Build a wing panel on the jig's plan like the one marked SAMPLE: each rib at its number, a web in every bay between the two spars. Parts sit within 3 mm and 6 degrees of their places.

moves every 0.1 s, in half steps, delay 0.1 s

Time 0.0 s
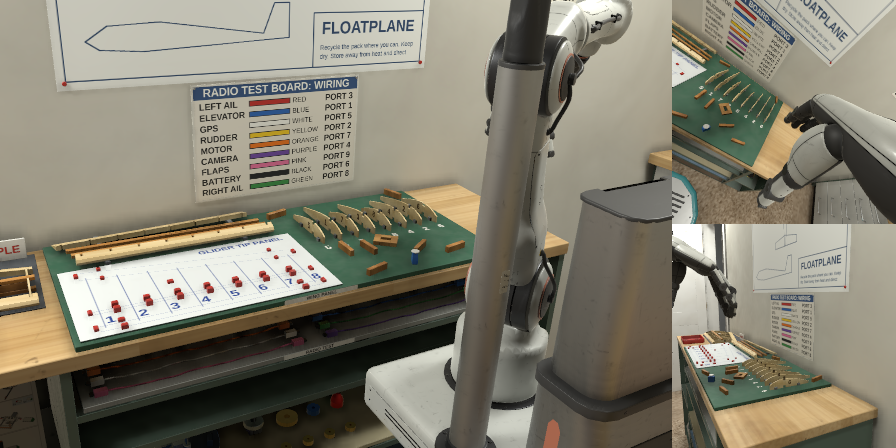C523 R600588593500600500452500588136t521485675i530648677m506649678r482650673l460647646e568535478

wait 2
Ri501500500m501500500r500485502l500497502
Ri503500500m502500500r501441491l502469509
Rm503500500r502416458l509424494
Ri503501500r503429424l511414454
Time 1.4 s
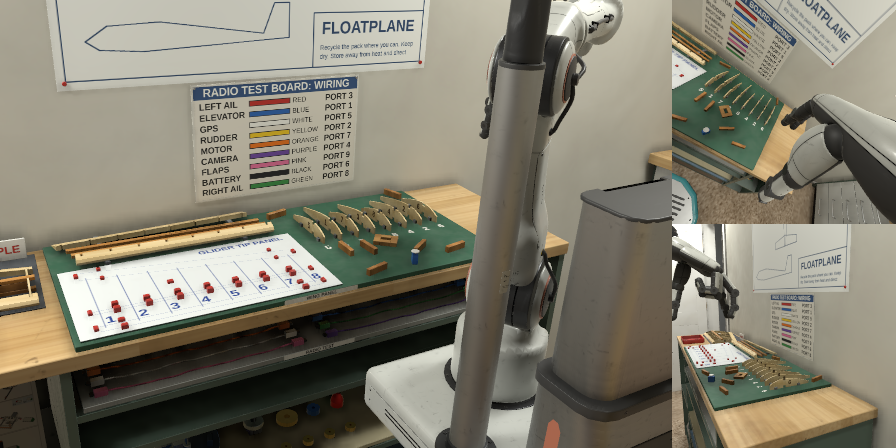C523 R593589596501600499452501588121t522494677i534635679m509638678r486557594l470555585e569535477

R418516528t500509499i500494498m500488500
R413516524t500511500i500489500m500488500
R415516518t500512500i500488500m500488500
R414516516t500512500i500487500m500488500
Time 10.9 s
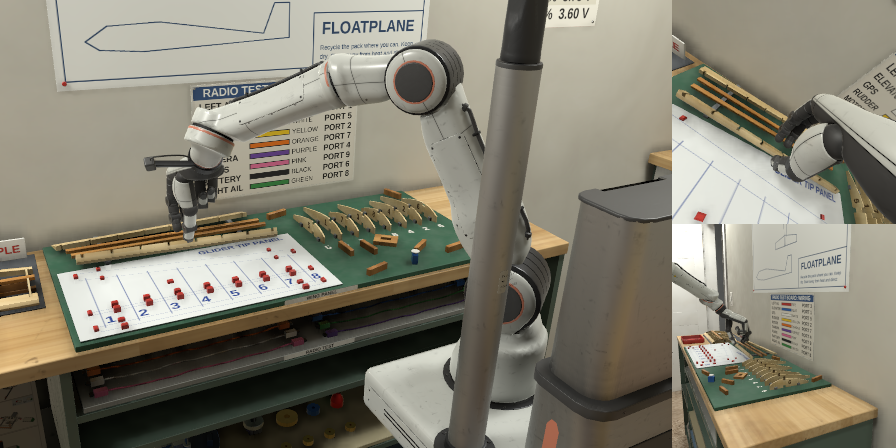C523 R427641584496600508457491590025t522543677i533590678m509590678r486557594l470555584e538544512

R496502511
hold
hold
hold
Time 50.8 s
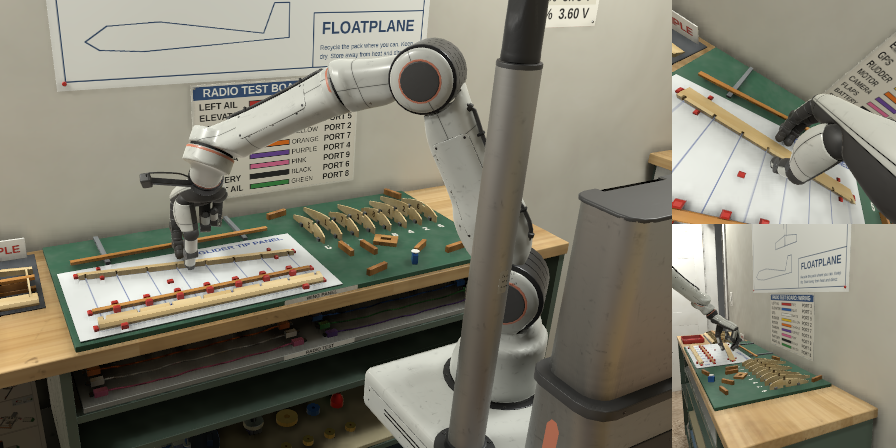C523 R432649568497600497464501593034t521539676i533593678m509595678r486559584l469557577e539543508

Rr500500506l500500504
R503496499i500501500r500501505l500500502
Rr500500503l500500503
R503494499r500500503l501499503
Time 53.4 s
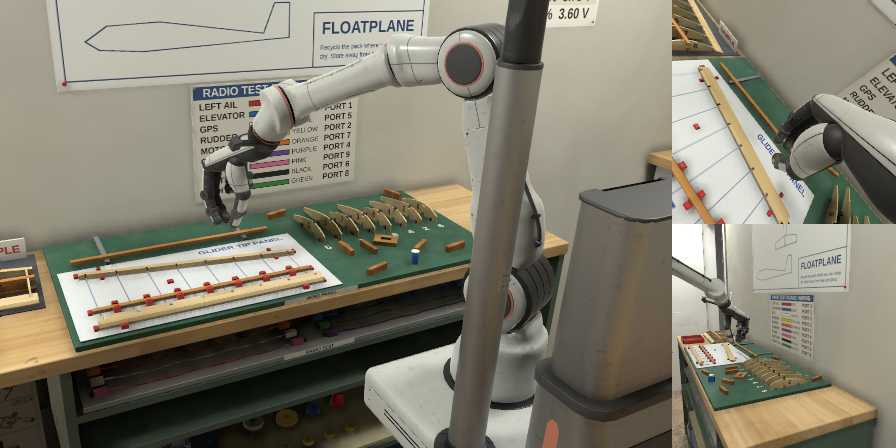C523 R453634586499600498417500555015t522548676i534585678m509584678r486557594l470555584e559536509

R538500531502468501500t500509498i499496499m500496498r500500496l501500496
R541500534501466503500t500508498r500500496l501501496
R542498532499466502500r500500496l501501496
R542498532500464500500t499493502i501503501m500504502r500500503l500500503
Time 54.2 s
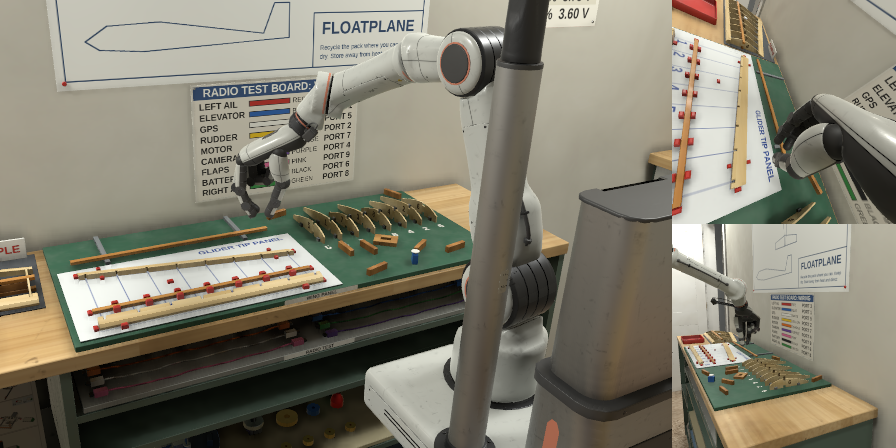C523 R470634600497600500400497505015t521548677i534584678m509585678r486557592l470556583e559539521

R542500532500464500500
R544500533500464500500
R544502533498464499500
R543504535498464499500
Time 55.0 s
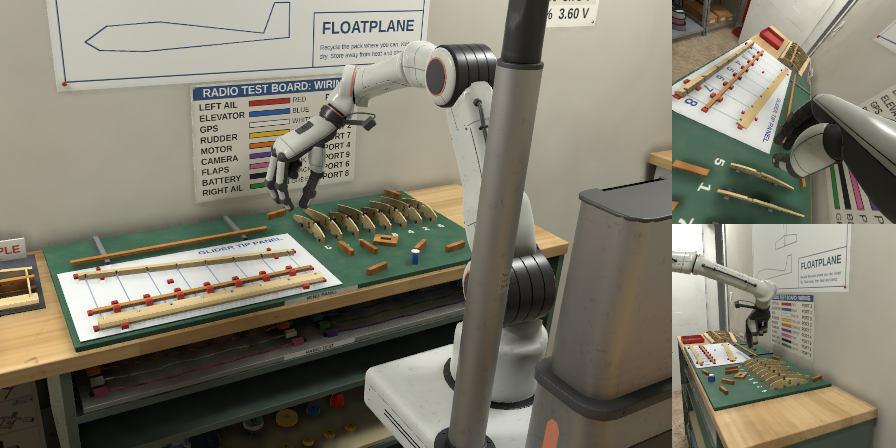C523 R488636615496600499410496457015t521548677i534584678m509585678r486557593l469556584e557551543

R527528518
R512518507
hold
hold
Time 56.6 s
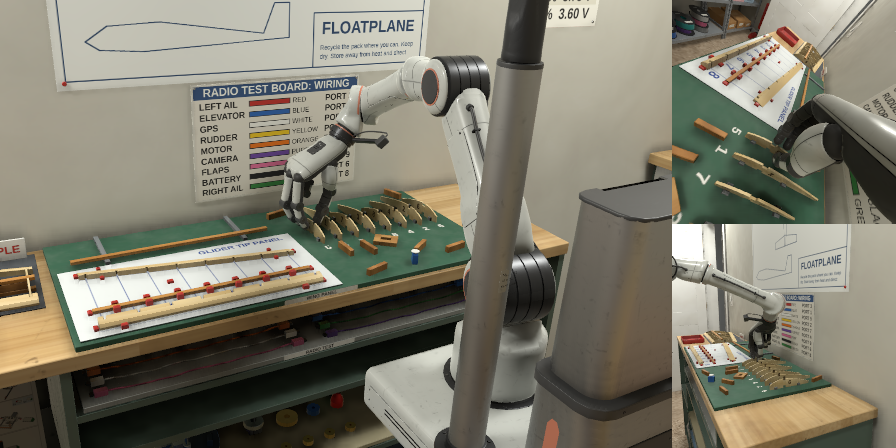C523 R492648618497600498412497452010t521551677i534583678m509583678r486557593l469556584e557554547

Rt500506500i500495500m500495500
Rt500505500i500495500m500495500
Rt500505500i500495500m500495500
Rt500501500i500495500m500500499
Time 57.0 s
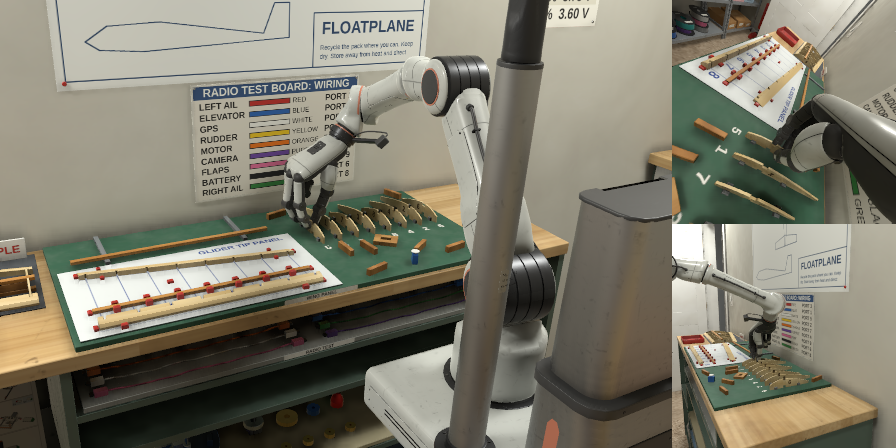C523 R492648618497600498412496452000t521556678i534577678m509577679r486557593l469556584e557554547

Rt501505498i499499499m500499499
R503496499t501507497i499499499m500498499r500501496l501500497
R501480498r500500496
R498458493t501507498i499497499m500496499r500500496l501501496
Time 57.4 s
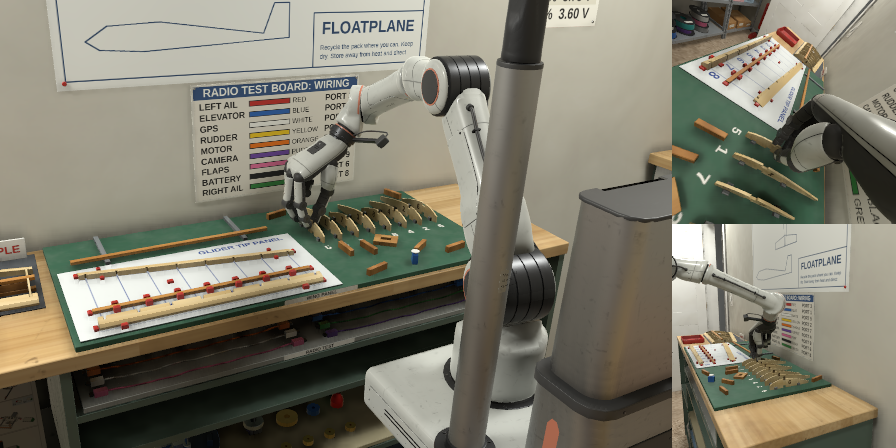C523 R493646618497600498412496452000t521557677i534578678m509578678r486557590l470556582e557554547

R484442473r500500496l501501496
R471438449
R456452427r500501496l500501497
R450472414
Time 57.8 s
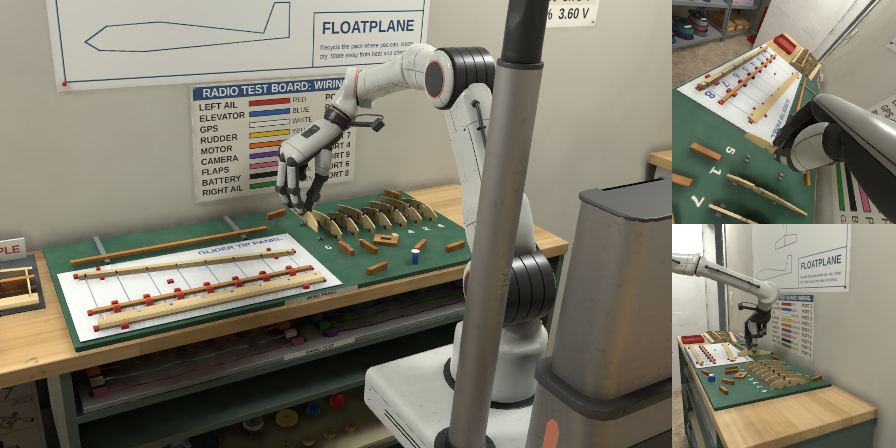C523 R487635608497600499412497453000t522560676i533576678m509575678r486557586l470557578e557548538

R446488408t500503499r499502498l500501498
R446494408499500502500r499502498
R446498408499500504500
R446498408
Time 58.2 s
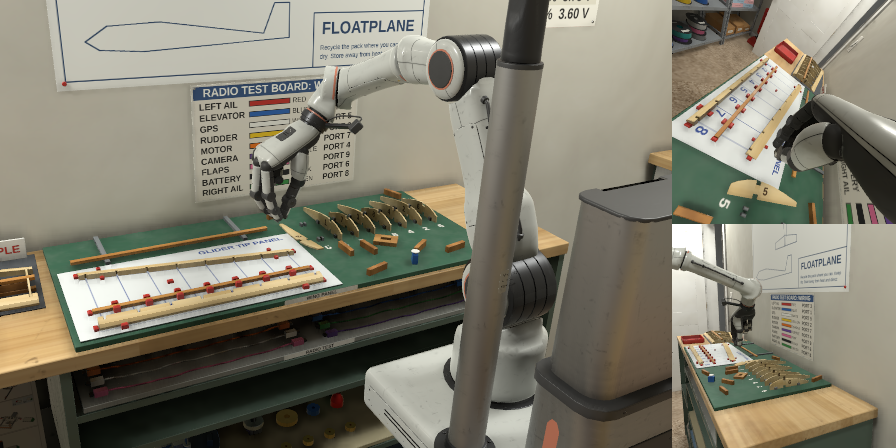C523 R474634588497600499412496453000t522561676i533576678m509575678r486559584l469558576e556542526

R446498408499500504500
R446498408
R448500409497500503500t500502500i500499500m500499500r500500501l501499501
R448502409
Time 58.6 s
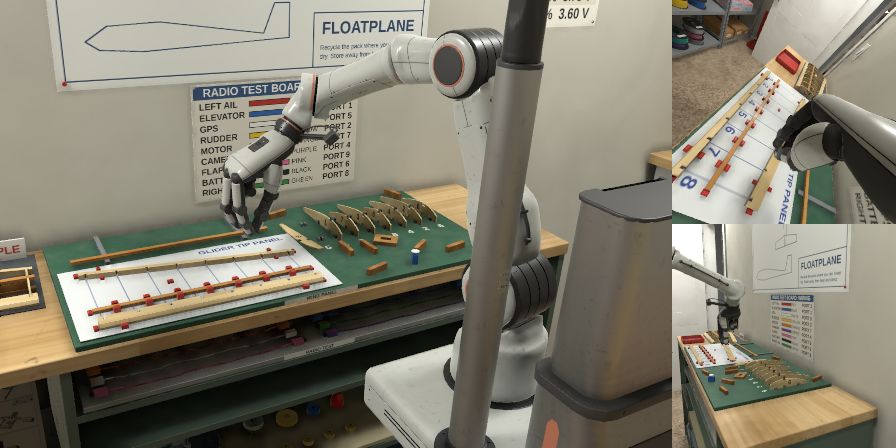C523 R460634566496600498412495453000t522560676i533576678m509575678r486559584l470558576e556539517

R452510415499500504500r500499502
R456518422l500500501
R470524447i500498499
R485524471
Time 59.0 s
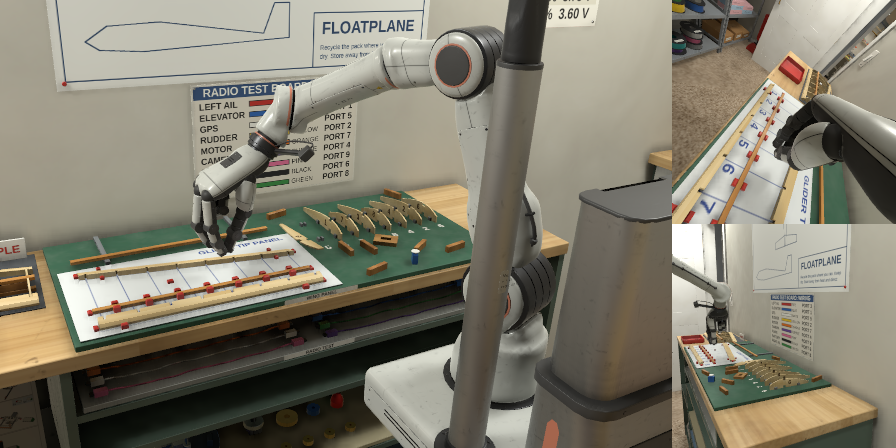C523 R451638551495600498412495453000t522561676i533576678m509575678r486558586l469557578e555538512

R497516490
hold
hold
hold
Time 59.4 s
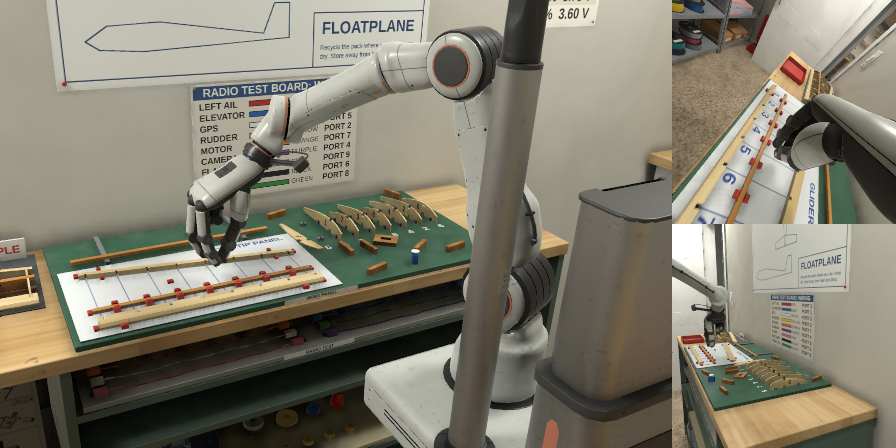C523 R451640551494600497412494453000t522561676i534576678m509575678r486558586l469557578e554538512

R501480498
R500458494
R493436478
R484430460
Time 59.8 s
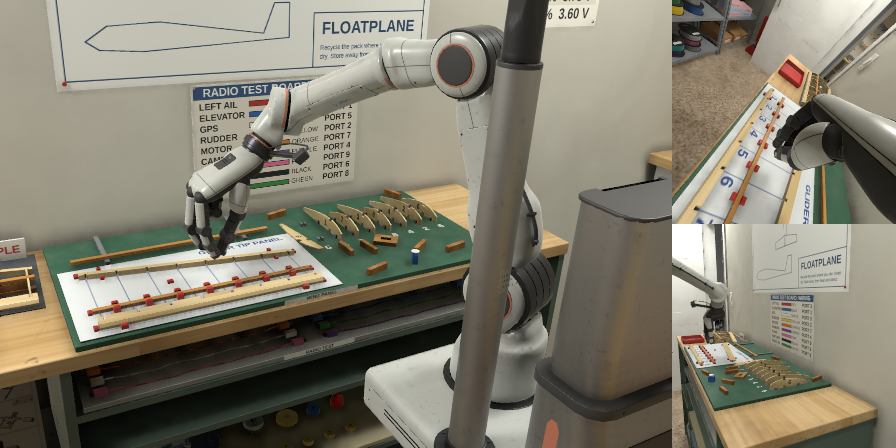C523 R450632549494600497412493453000t522560676i534576677m509575678r486558586l469557578e557537510

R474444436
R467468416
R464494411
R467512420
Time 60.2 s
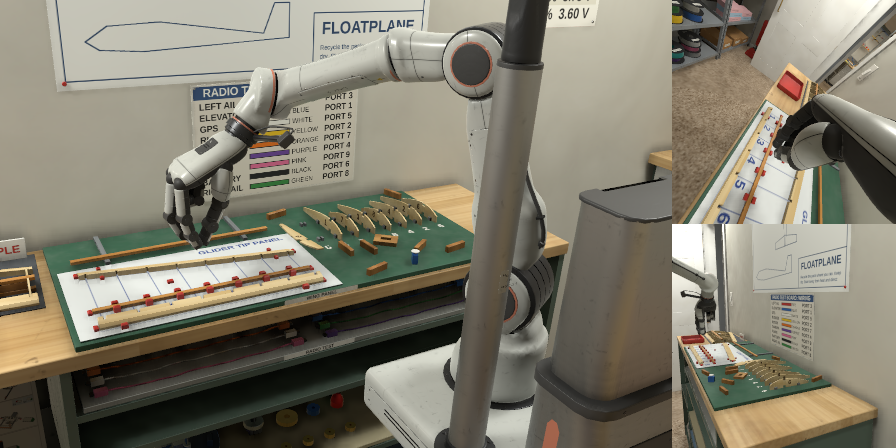C523 R442625530495600498412494453000t522561676i534576677m509575678r486558586l469557578e559536504

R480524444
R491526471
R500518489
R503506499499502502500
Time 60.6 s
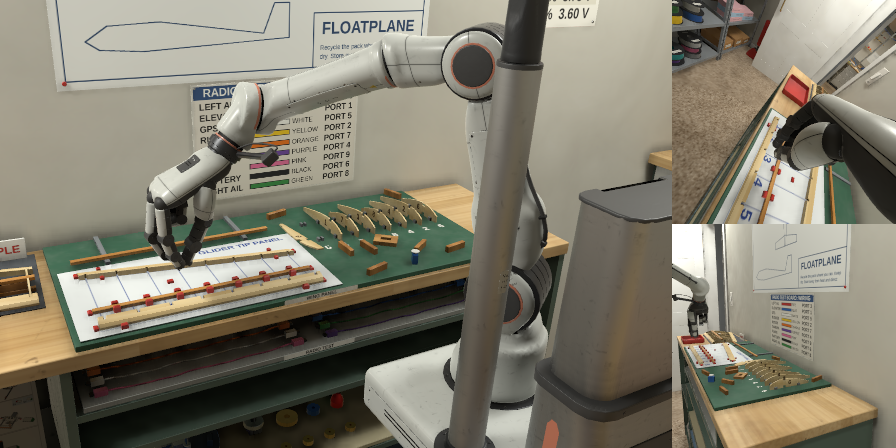C523 R439630524495600498412494453000t522560676i534576678m509575678r486558586l469557578e558536503

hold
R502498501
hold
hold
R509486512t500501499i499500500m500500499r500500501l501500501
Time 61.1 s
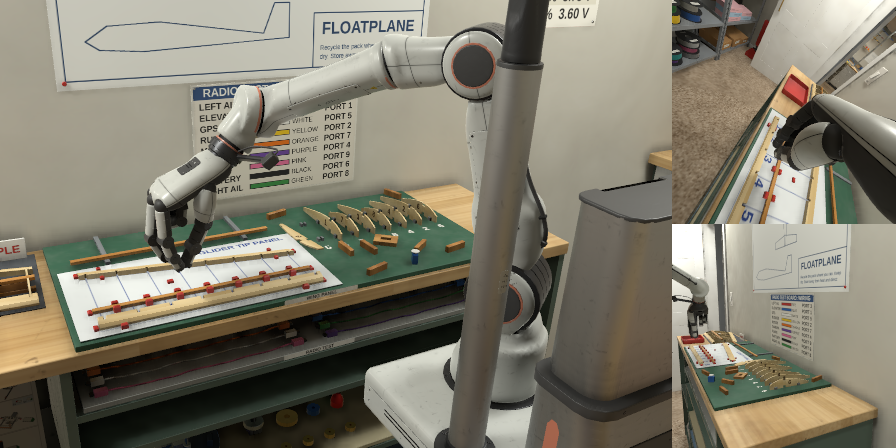C523 R439630524494600497412494453000t522560676i534576678m509575678r486558586l469557578e558536503

R518474528t500493500i500506501m500506500r500500503l501500502
R532474552499498502500t500486500i501510501m500511500r500499507l500500504
R542482572500496500500t500483500i501513500m500514500r500499507l500500504
R548490585498494499500t500488500i500509500r500499504
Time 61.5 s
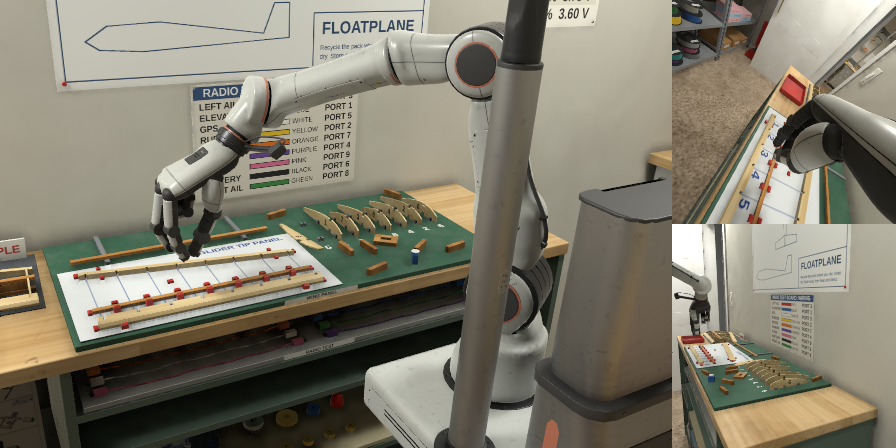C523 R444626533493600497412493452010t522551676i534583678m509583678r486558591l469557581e560535504

R551496588498494499500r500500502l500499502
R553500589500494500500
R552500591501494498500
R552500591499494497500l501499501
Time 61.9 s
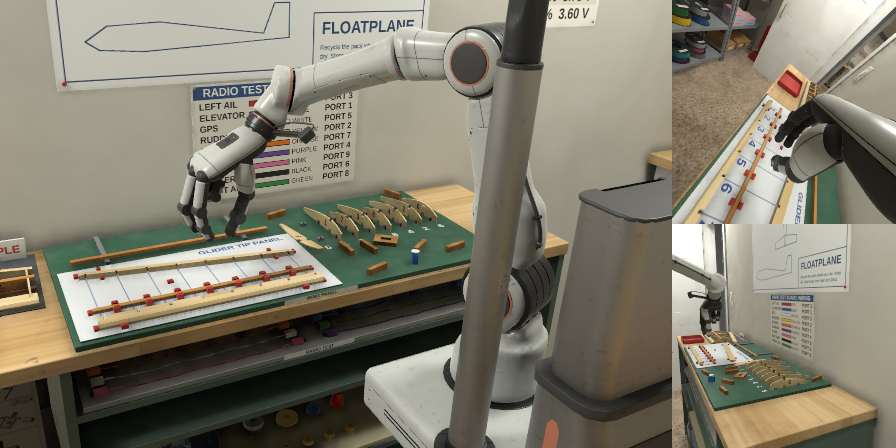C523 R456625554492600496415491448026t522543676i534590678m509591677r486557594l469556583e559536510

R552500591501494498500
R552500591501494498500
R554500592501492498500
R554502592501492498500
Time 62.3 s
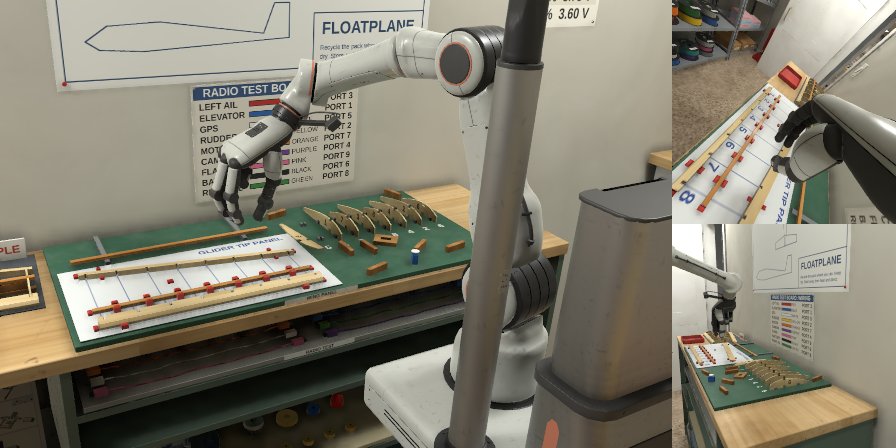C523 R467624574492600496418491444026t522543676i534590678m509591677r486557594l470555584e557539520

R554502592499494497500
R551504588499494497500
R551510588500494500500
R550528586500494500500
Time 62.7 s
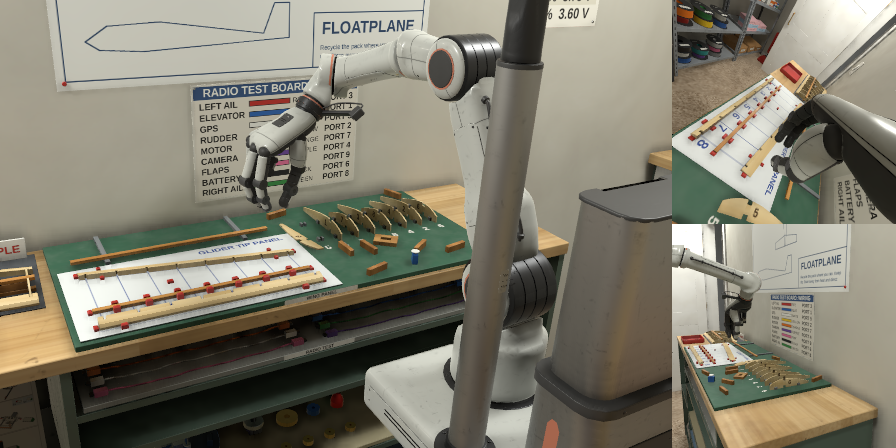C523 R477625591492600494420490441026t522543676i534590678m509591677r486557594l470555584e556545533

R546548578501494498500
R533566556501496498500
R522574533501498498500
R514562515
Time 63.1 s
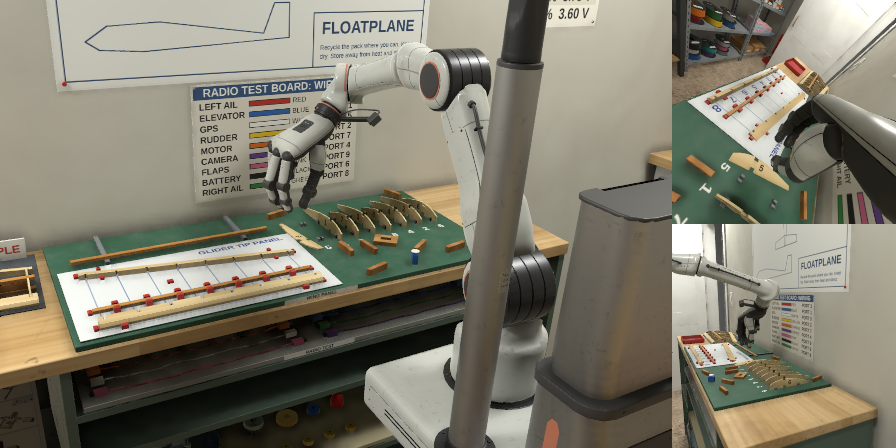C523 R485636606492599493422490438026t522543676i534590678m509591677r486557594l470555584e554553544

R506542506
R502518501
hold
hold
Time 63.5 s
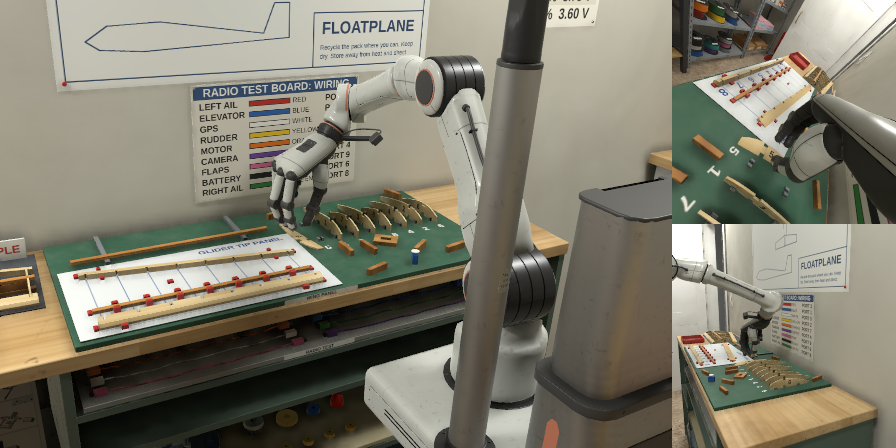C523 R486645608493600494422490438026t522543676i534590678m509591677r486557594l470555584e554554546

R501508496503498499500
R499520496503498497500
R499524496
R501520496501500498500
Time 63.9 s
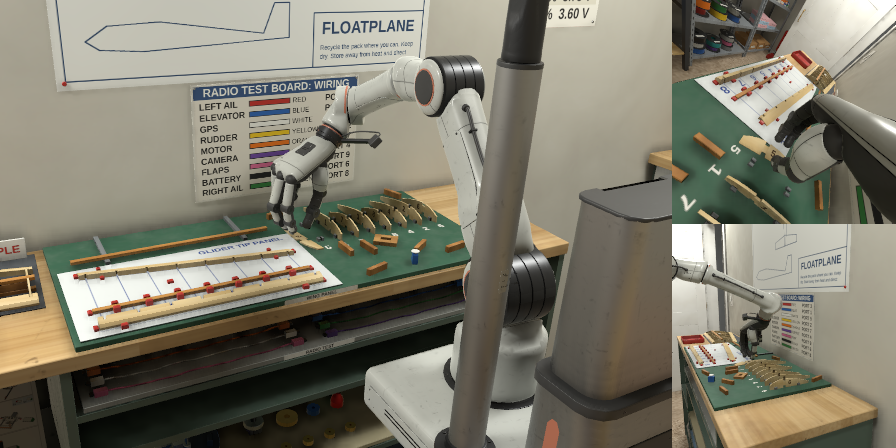C523 R486647607494600495423492437026t522543676i534590678m509591677r486557594l470555584e553554546

R503512499
hold
hold
hold
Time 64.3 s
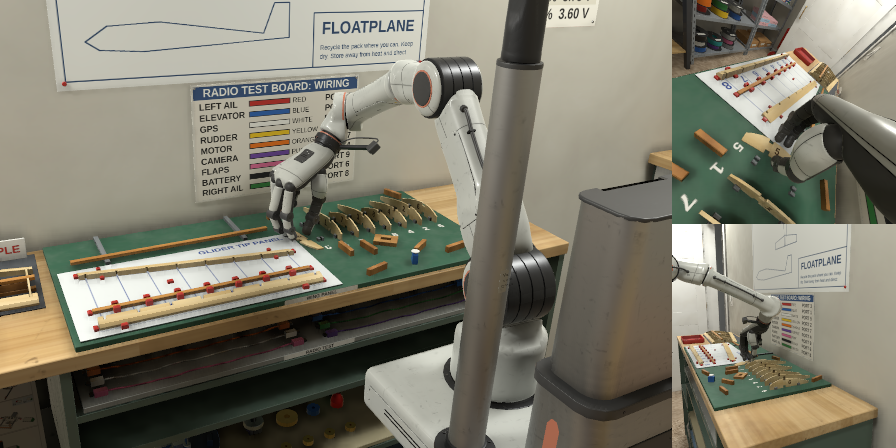C523 R486650607495600495423493437026t522543676i534590678m509591677r486557594l470555584e553555547

R498498495
R493498491
hold
hold
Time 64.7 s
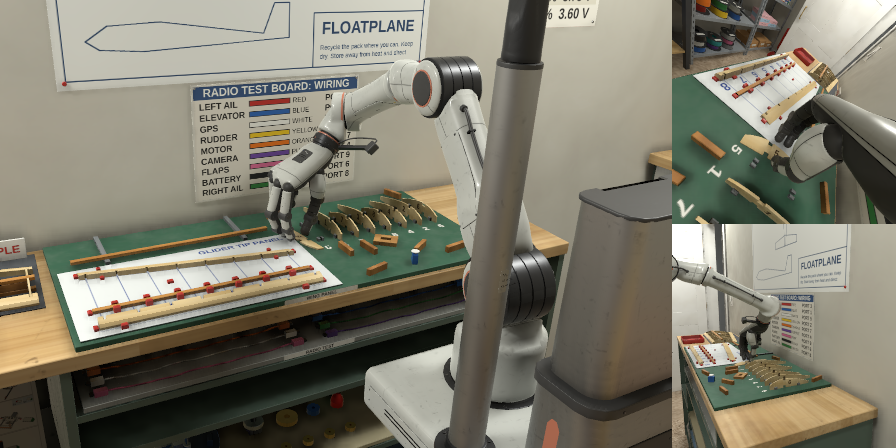C523 R485650606495600495423493437026t522543676i534590678m509591677r486557594l470555584e553554546

hold
hold
R501500498
hold
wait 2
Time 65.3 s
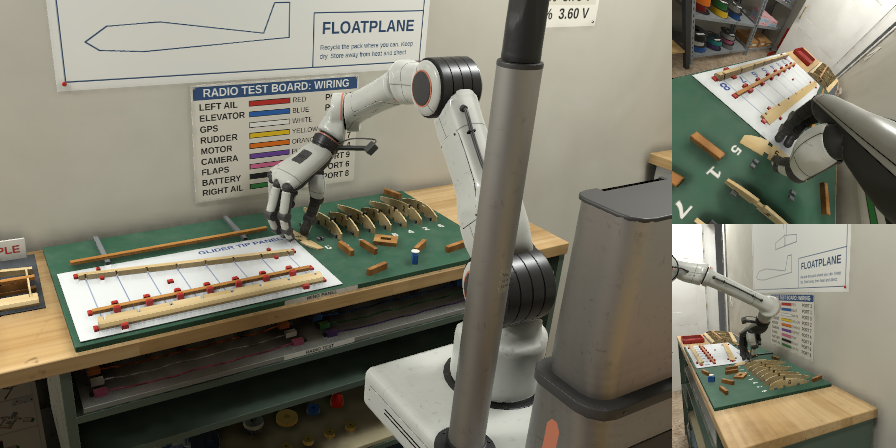C523 R485650606495600495423493437026t522543676i534590678m509591677r486557594l470555584e552555546

R503500499
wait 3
R503500499
hold
hold
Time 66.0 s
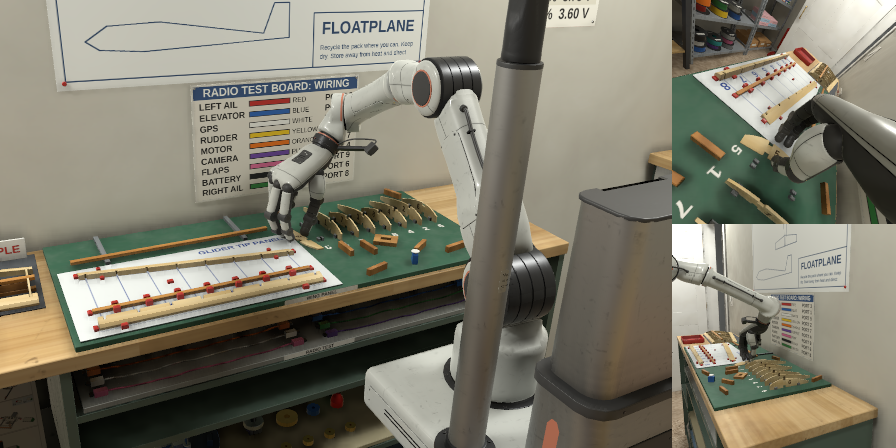C523 R485650606495600495423493437026t522543676i534590678m509591677r486557594l470555584e553555546

Rt500501501i500497500m500498501
Rt500504501i500494500m500496501
Rm500495500
Rt500506500i500494500m500494500
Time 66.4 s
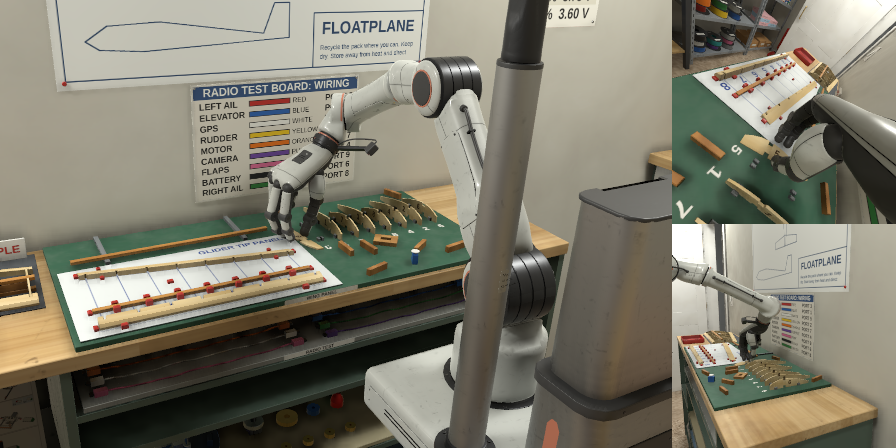C523 R485650606495600495423493437020t522545677i534585678m509589679r486557594l470555584e553555546

Rt500506499i500494499m500493499
Rt500507500i500494500m500494500
Rt500501499i500499499m500493499
Rm500494500
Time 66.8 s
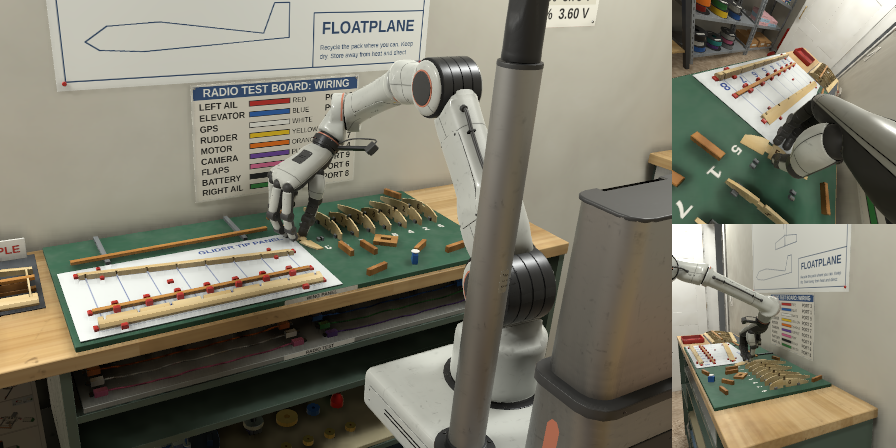C523 R485650606495600495423493437012t522548678i534581679m509582678r486557594l470555584e553554546

Ri500500499m500494500
Rt500507499i499497500m499499499r500500499
Rt500509498i499496499m499499498r500500496l500501497
R502504501i499496499l501501496
